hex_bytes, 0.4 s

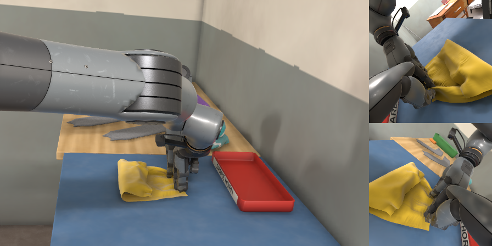R 36 476 1006, 0 100 2, -15 -2 99, 0, tips 16 42 123, 24 49 124, 6 42 122, -14 43 56. L 14 478 1089, 0 100 -2, -21 2 98, 0, tips 19 -46 119, 25 -59 125, 6 -50 121, -14 -43 57. Camera 494, 3 30 95, 100 -10 0

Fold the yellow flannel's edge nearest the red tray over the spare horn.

8397FB7AD800800800FFF80080080080080080080080080080080080082880579F800800800FFF8017F48037F48137FB800800800800800800
